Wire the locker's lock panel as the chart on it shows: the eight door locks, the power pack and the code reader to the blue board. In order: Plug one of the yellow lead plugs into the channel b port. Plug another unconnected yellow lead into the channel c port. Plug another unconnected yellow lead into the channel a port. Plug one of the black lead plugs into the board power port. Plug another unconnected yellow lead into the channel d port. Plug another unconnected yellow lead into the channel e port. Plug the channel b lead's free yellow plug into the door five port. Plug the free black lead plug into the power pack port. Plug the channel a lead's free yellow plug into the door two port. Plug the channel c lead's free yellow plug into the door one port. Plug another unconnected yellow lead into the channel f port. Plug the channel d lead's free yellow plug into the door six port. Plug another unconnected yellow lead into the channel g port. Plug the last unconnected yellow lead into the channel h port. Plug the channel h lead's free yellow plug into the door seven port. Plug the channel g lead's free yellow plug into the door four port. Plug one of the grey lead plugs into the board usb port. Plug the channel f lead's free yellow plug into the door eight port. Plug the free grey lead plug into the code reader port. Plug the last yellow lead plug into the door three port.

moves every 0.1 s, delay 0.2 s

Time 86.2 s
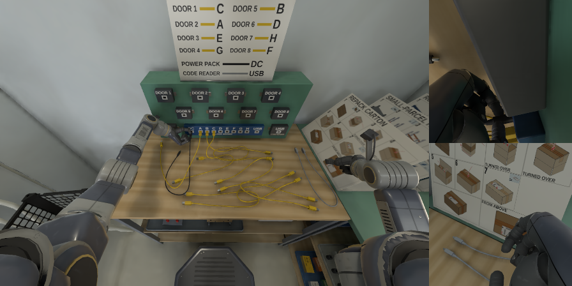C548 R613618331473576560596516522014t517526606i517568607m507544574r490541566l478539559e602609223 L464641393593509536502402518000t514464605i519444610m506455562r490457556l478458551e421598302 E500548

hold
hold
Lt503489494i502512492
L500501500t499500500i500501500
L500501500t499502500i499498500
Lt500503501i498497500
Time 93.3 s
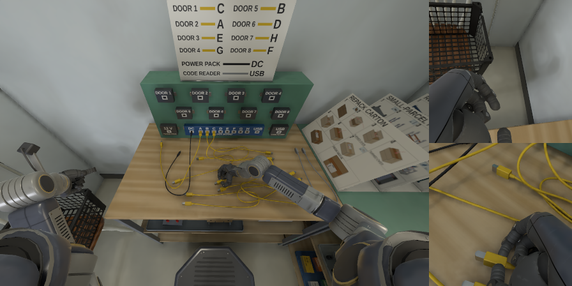C549 R503661328462586468465519592002t519534605i518558608m507544571r490540563l479539557e592612270 L378618318523566571591459508014t517474607i517433608m506456574r490460566l479461560e414629233 E500548

R501484502498502501500t501519489m500500497r500500497l500500498
R501479505496505503500t500514492i503485489m500500497l500500498e503493507
R501480510492510506500t500510495i503489493m500500497r500500497l500500498e501495507
R502483515487515509500t499509495i502490493m500500497l500501498e497499506
R502488521483520512500t500508496m500500497r499501497l500501498e493503504
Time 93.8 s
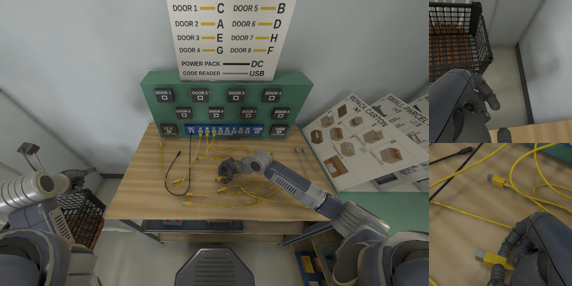C549 R503652332452580465474526593001t519534606i522557609m507544565r491540559l479540553e593610272 L378618318523566571591459509014t517474607i517433608m506456574r490460566l479461560e414629233 E500548

R503492524480524514500m500501498e491505503
R503494525479525515500t501510496i501488493l500501499e491506503
R503494525479526515500m500501499r500502499e491506503
R502495524479526515500t501512494i503486491e490505503
R502495524479526515500t502514492i504485489e491504503
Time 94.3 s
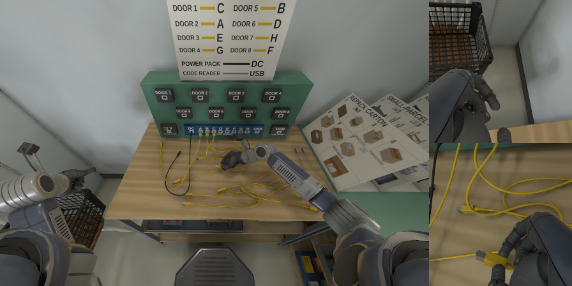C549 R503647346418549470504558581002t518534606i518558608m507545563r490542556l478541551e589612274 L378618318523566571591459509014t517474607i517433608m506456574r490460566l479461560e414629232 E500548

R501495524479525515500t502516491i504483488
R501495523479526514500t502518489i504481486
R501495522479526514500t502520488i505480485
R500494522479526515500
R500494522479526515500t502522487i505478485
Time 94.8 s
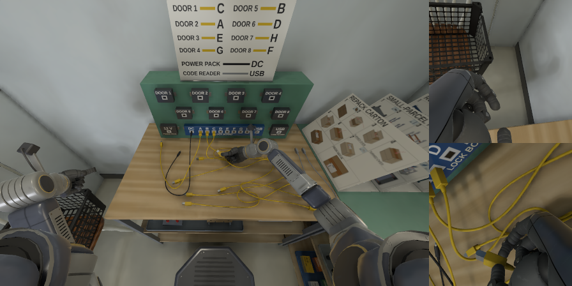C549 R503643359402519498515586549002t519534606i519558608m507545562r490543556l478541551e584615275 L378618318523566571591459509014t517474607i517433608m506456574r490460566l479461560e414629232 E500548

R499494523479525515500e494499507
R499495523480524514500
R499496523482522512500
R499499522486517510500t501523485i505478483
R500501519490512507500t501519489i504481487l500501499
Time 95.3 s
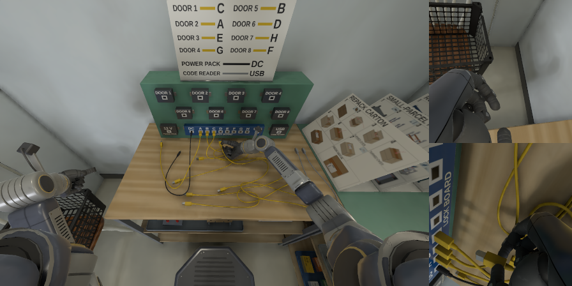C549 R502640375410499543501600505002t519534607i518557609m507545562r490543556l478541551e580615279 L378618318523566571591459509014t517474607i517433608m506456574r490460566l479461560e414629232 E500548

R500503514495507504500t500515492i503485490m500501499r500501499
R501503509t500511494i502488492
R501501504500501500500
Rm500500501
hold
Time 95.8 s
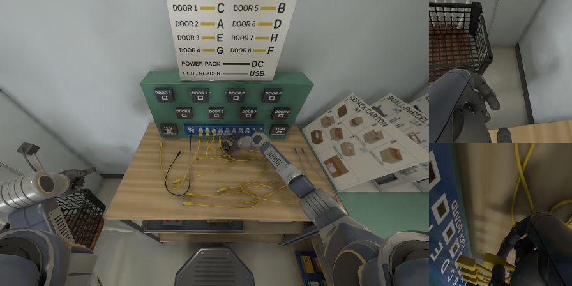C549 R503641382414498551496600498003t518534606i518557609m507546561r490544555l478542550e576613283 L378618318523566571591459509014t517474607i517433608m506456574r490460566l479461560e414629232 E500548

hold
hold
R501500503500500498500
R501499507500500497500
R501499511499500497500
R501499514499500497500
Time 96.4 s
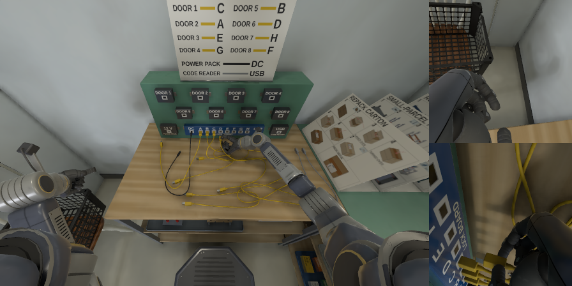C549 R503642383414499551498600498002t518534606i518557609m507546562r490544555l478542550e576612285 L378618318523566571591459508014t517474607i517433608m506456574r490460566l479461560e414629232 E500548

R501499513
R501499511
R501500508
R501499505t501513494i503487492r500500501l500499501
R501498503t502515492i503484490
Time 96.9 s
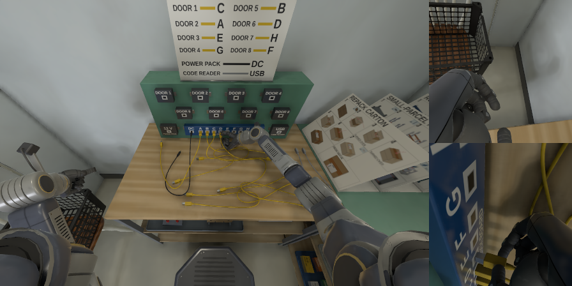C549 R503642389414503551502600497002t518534606i518557609m507546563r490544555l478542550e572608291 L378618318523566571591459509014t517474607i517433608m506456574r490460566l479461560e414629232 E500548

Rt503517491i504482488
R501499502501500500500t503519490i504481487
R500499501t503521488i504479485
Rt504523486i505477483
hold
